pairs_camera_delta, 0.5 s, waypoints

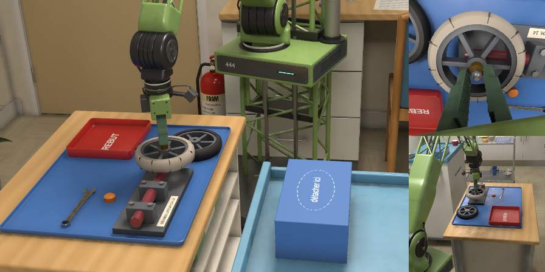R -101 16 1686, 7 90 44, 11 43 -90, 20. Base. Camera 1600, -6 -90 -44

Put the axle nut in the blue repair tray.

position x=+0 y=+0 z=+0 rotation rx=+3.0 ry=+42.8 rz=+21.0
